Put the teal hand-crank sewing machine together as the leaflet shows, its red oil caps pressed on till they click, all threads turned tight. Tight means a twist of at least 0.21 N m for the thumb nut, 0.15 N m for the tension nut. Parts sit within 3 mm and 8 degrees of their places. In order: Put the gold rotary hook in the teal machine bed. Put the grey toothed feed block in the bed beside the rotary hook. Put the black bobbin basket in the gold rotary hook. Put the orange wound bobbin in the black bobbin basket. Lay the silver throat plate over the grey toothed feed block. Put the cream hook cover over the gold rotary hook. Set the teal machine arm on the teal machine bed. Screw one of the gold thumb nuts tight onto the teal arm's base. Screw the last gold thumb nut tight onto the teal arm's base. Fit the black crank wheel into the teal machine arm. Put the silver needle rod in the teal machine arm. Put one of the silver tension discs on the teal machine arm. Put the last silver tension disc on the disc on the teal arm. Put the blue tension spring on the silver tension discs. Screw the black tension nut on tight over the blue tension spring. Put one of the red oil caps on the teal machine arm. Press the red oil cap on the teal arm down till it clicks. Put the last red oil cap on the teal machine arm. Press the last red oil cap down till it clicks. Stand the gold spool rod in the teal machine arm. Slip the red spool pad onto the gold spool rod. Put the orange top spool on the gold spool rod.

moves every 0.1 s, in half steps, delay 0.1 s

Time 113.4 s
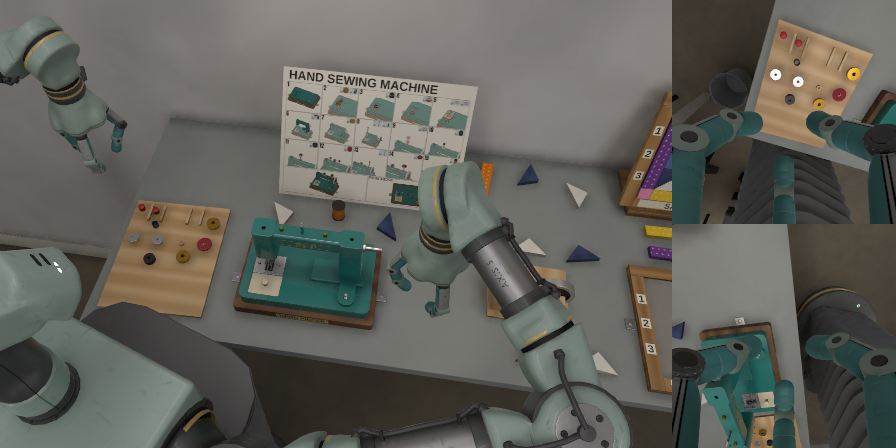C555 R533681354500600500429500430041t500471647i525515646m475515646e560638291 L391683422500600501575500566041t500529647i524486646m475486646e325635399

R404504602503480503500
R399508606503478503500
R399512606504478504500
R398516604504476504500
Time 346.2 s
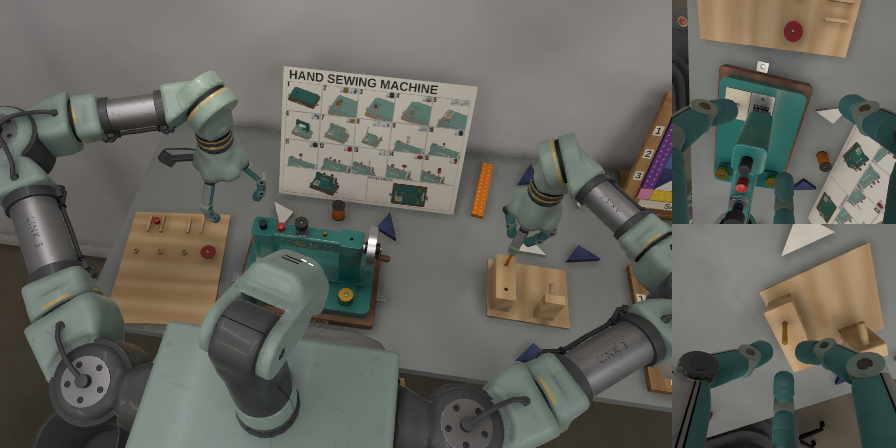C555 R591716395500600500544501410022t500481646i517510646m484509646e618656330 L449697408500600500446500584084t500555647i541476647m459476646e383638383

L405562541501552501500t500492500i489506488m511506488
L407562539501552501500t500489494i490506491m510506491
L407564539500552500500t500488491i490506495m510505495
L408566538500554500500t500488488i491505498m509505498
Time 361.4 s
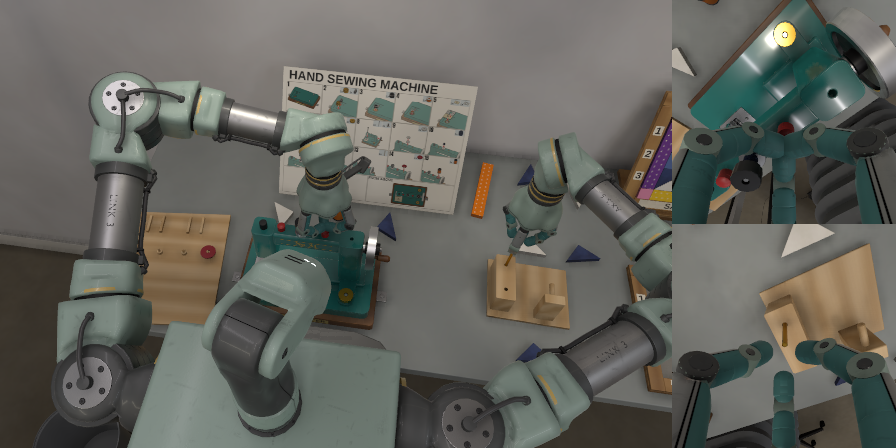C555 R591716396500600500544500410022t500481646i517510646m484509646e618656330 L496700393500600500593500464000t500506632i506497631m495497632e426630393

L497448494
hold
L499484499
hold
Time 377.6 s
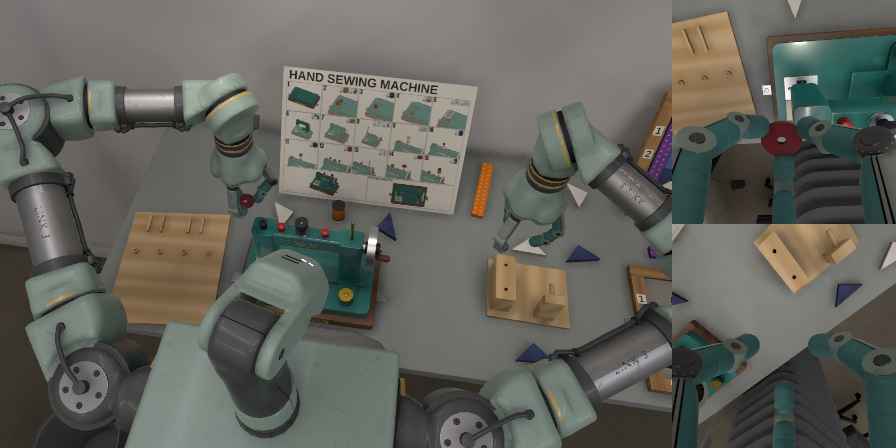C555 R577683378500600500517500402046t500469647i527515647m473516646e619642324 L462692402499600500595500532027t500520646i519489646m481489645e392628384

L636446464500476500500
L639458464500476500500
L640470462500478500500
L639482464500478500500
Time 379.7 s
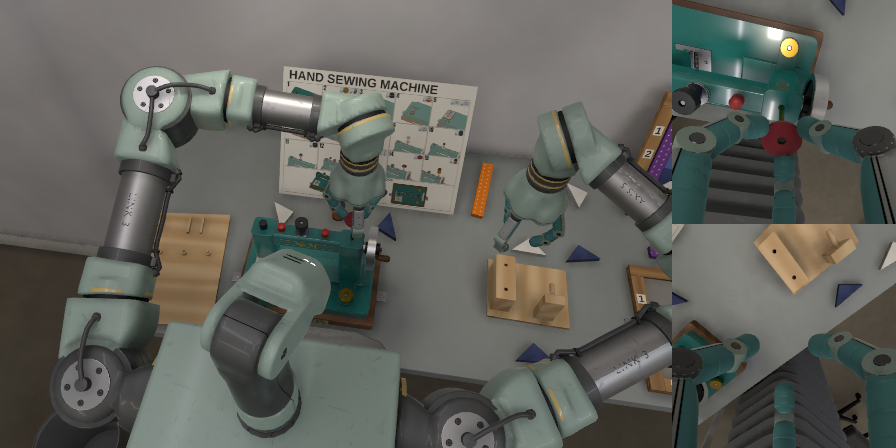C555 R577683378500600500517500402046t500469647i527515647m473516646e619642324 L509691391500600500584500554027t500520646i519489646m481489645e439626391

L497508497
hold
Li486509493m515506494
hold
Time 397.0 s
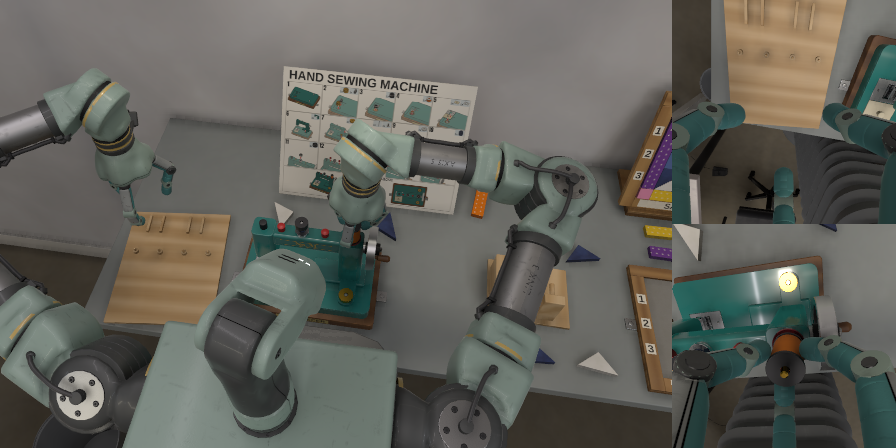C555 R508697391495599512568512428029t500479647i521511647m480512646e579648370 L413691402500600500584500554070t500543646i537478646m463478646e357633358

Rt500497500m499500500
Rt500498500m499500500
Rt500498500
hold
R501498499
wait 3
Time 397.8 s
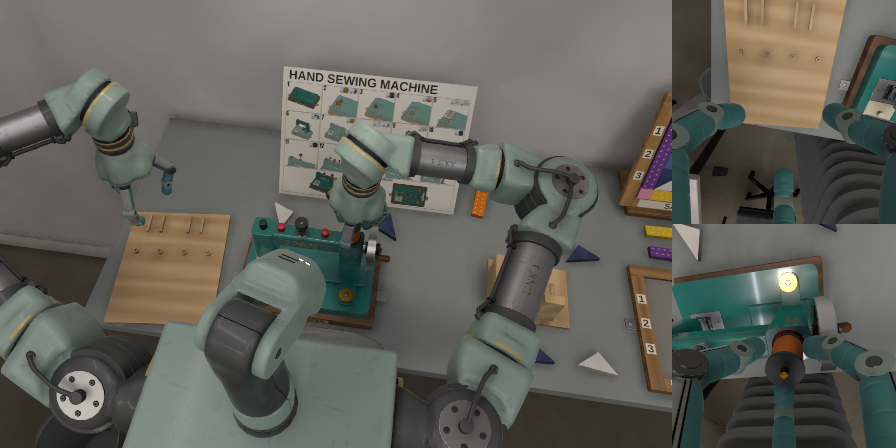C555 R508697391495599512568512428036t500474647i523513647m478513646e579648370 L413691402500600500584500554070t500543646i537478646m463478646e357633358

R501488496
R501478496
R501460496
R503448497t500496500i503502500m496502501
R510448496t500488500i510506500m489506501
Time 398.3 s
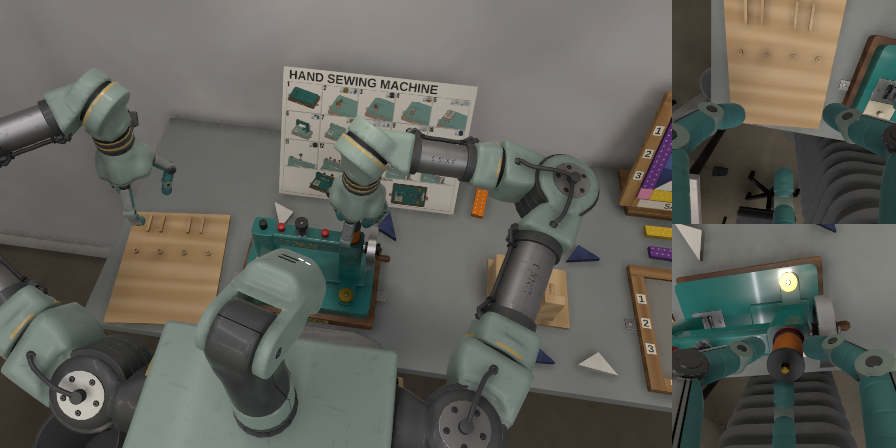C555 R508694391495599512568512428036t500474647i523513647m478513646e579646370 L413691402500600500584500554070t500543646i537478646m463478646e357633358

R524454493t500484500i514508500m485508500
R551466489497500500500t500487500
R582474483496500499500
R612482479494500497500
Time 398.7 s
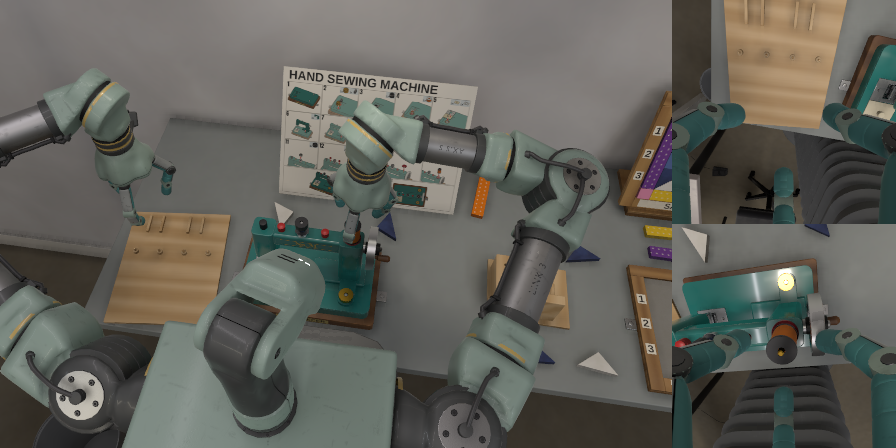C555 R511687390495599512569512428064t500460647i534520647m465520647e581641368 L413691402500600500584500554070t500543646i537478646m463478646e357633358

R634488474494500497500m499501500
R646494471493500496500
R651498468492500497500
R651502468492500497500
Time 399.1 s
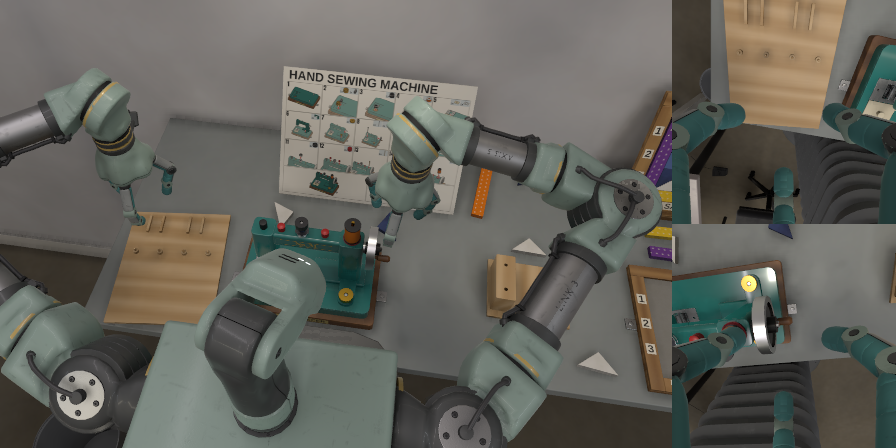C555 R529685387496600509569509428069t500457647i537521647m463521647e596640357 L413691402500600500584500554070t500543646i537478646m463478646e357633358

R653506469492500497500
R650510469492500497500
R649514471493500496500
R636516472493500496500
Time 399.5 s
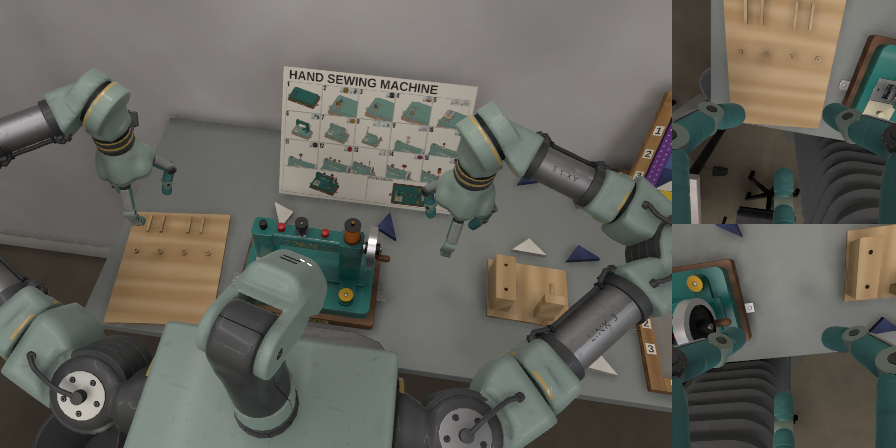C555 R553686382497600504569505428070t500457647i537521647m463521647e611641339 L413691402500600500584500554070t500543646i537478646m463478646e357633358

R619518475493500496500
R588518480
R559516486
R531510492
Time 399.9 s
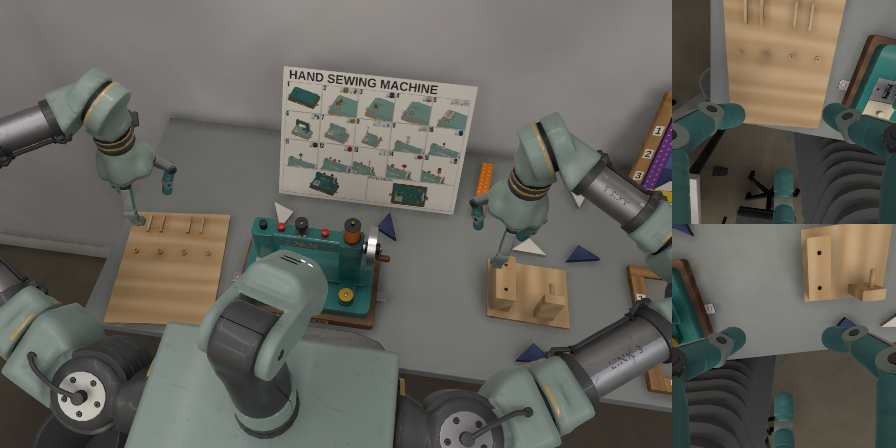C555 R573689378499600500569501427070t500457647i537521647m463521647e619643325 L413691401500600500584500554070t500543646i537478646m463478646e357633358

hold
hold
hold
R500498497
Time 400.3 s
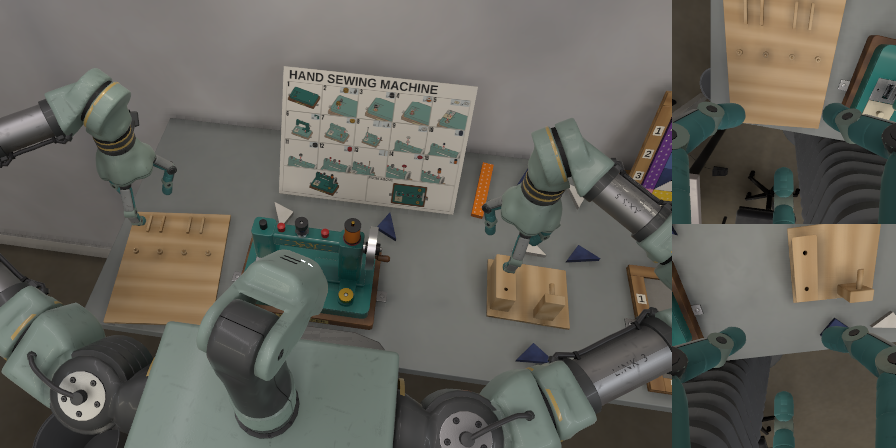C555 R577691377499600500569501427070t500457647i537521647m463521647e620644323 L413691402500600500584500554070t500543646i537478646m463478646e357633358

hold
hold
hold
R499498499
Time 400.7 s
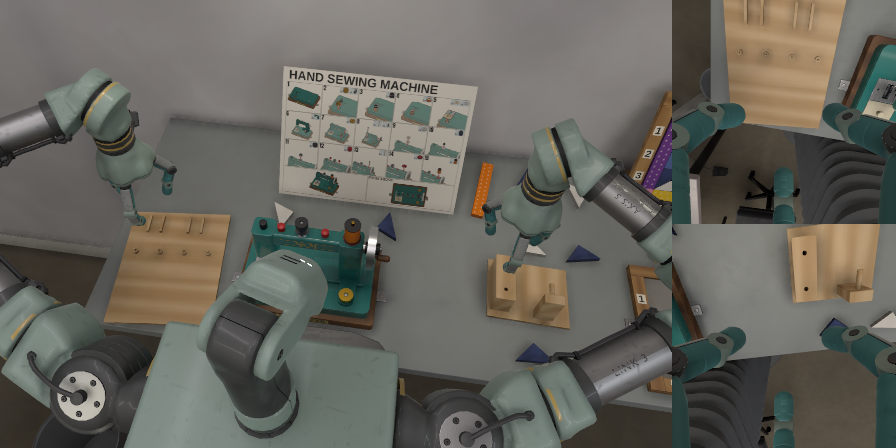C555 R577691377499600500569500427070t500457647i537521647m463521647e620644323 L413691402500600500584500554070t500543646i537478646m463478646e357633358

hold
hold
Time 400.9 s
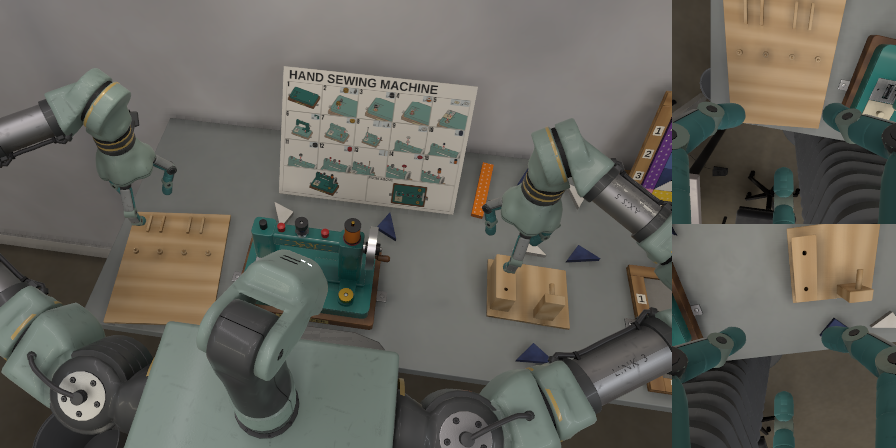C555 R577691377499600500569500427070t500457647i537521647m463521647e620644323 L413691402500600500584500554070t500543646i537478646m463478646e357633358

R499498499
done
